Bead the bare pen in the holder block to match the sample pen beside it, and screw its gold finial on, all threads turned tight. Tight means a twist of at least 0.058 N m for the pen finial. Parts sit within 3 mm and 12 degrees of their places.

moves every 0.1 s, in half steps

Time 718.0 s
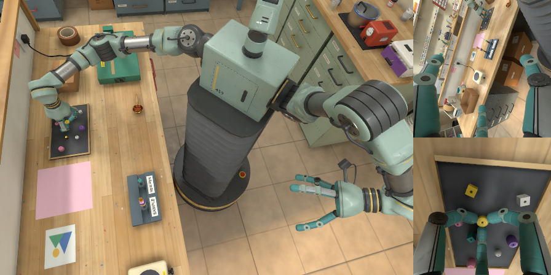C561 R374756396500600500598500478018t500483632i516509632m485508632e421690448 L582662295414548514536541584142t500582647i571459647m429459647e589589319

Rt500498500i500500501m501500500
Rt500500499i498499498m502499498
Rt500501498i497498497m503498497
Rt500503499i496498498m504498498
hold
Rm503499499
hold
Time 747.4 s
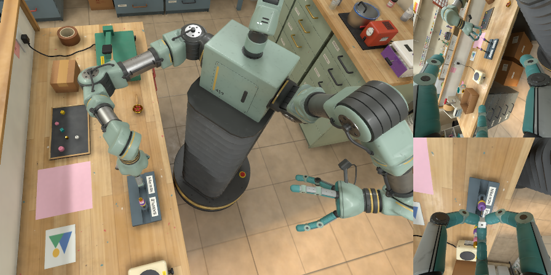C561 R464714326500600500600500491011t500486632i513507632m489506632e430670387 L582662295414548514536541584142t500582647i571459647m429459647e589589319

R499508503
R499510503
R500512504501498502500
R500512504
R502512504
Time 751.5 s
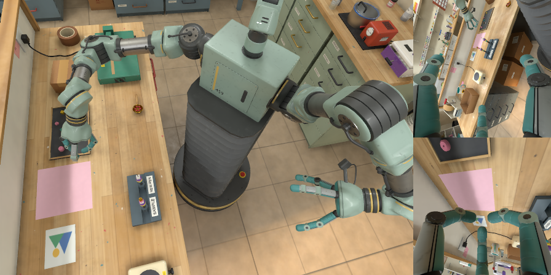C561 R409719344482590461591500459024t500480633i517510633m483510633e418682437 L582662295414548514536541584142t500582647i571459647m429459647e589589319

R358550620502530504500
R368556626505530502500
R375560632512530497500
R383566634525530483500
R390570635537528471500
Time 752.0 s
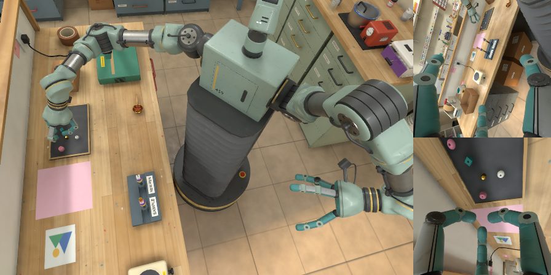C561 R380731369475592470580503440024t500480633i517510633m483510633e419681453 L582662296414548514536541584142t500582647i571459647m429459647e589589319

R406576628543526461500
R422576613542524458500
R446570591534520464500
R463556567525516473500
R482536542
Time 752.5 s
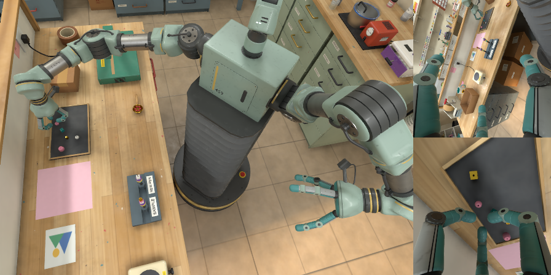C561 R365745391497600496571500429024t500480633i517510633m483510633e418682442 L582662295414549514536541584142t500582647i571459647m429459647e589589319

R493518521508506494500
hold
R504500503
hold
hold
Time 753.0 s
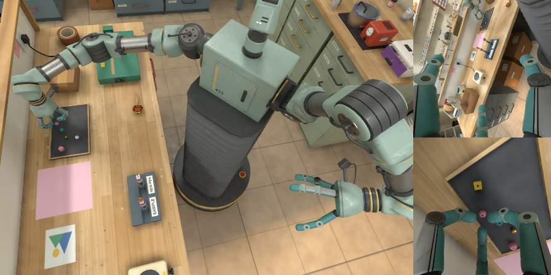C561 R364748393500600500569500428024t500480633i517510633m483510633e418682439 L582662295414548514536541584142t500582647i571459647m429459647e589589319

R503508501
R501518502
R503528501
R503534501
R503530501
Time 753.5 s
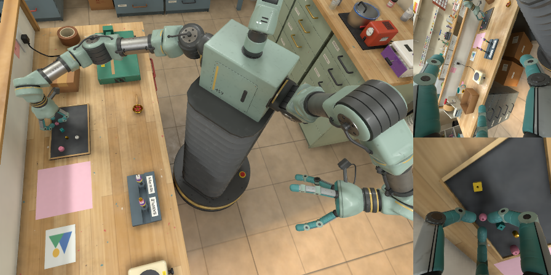C561 R364752393500600500569500428024t500480633i517510633m483510633e418684438 L582662295414548514536541584142t500582647i571459647m429459647e589589319

R503524501500500500500
R503514501
hold
hold
Rt500505500i496498500m504498500
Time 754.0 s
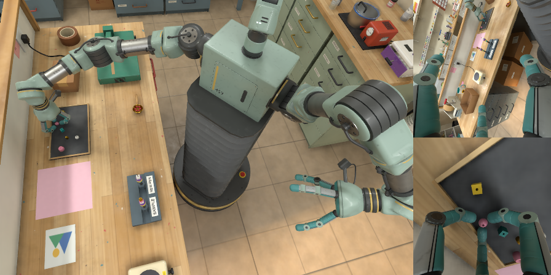C561 R364755393500600500569500428024t500480633i517510633m483510633e419686437 L582662295414548514536541584142t500582647i571459647m429459647e589589319

Rt500506500m504497500
R503498501i495497500m504497500
Rt500504500i495497500m505497500
Rt500504500i496497500m505498500
Rt500502500i499500500m501500500
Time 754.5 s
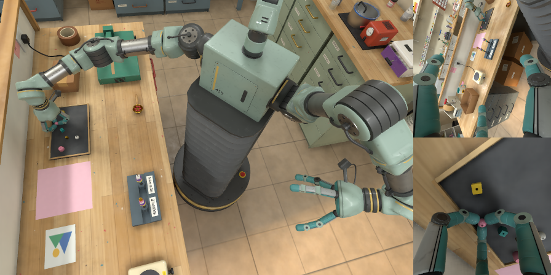C561 R364755393500600500569500428011t500486633i512507633m487507633e419686437 L582662295414548514536541584142t500582647i571459647m429459647e589589319

Rt500501498i497499497m503499497
Rt500503496i494497495m505497495
Rt500503497
Ri495497497m505497497
Rt500502499
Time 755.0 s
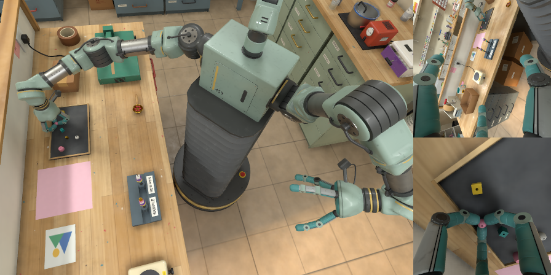C561 R364756393500600500569500428010t500487632i511506632m488507632e419686437 L582662295414548514536541584142t500582647i571459647m429459647e589589319

hold
hold
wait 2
R506496499
hold
hold
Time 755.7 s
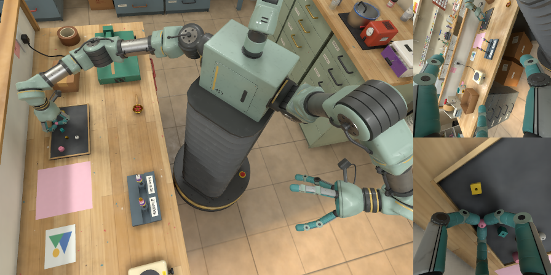C561 R364756393500600500569500428010t500487632i511506632m488507632e419686437 L582662295414548514536541584142t500582647i571459647m429459647e589589319

hold
hold
R507472497499498503500
R511448490495496507500
R523420469485492519500
R536404451475490527500
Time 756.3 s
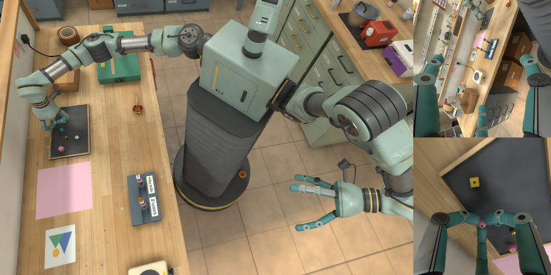C561 R365750392497600498570501429010t500487632i511506632m488507632e418684441 L582662295414548514536541584142t500582647i571459647m429459647e589589319

R556394426465486537500
R574392404458482542500
R591398385457480539500
R606406371462478527500
R618416367472478516500
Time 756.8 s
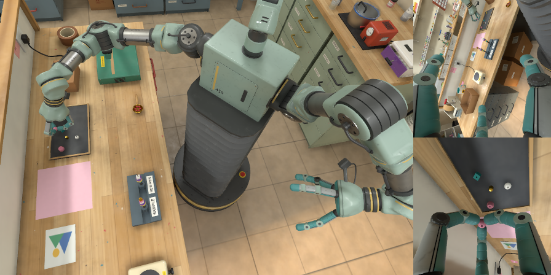C561 R379730371474592471578502437010t500487632i511506632m488507632e419681454 L582662296414548514536541584142t500582647i571459647m429459647e589589319

R627424367482476504500
R634434373490476498500
R642440380495476494500
R651448389498476492500
R660452398498476492500
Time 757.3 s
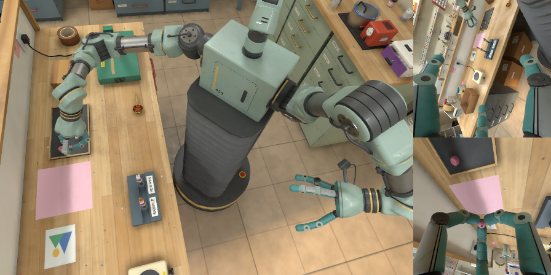C561 R405719347480590462586498450010t500487632i511506632m488507632e418682440 L582662295414548514536541584142t500582647i571459647m429459647e589589319

R667460408502476490500
R673466416508476489500
R677472425520478486500
R682478434537478484500
R680486444550478485500
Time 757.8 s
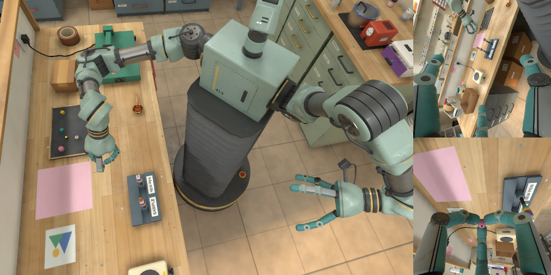C561 R438714331493595470593495463010t500487632i511506632m488507632e420680416 L582662295414548514536541584142t500582647i571459647m429459647e589589319

R672492457558480487500
R652498469554482492500i495499497
R619502480542486495500
R582502491528490498500
R546502498
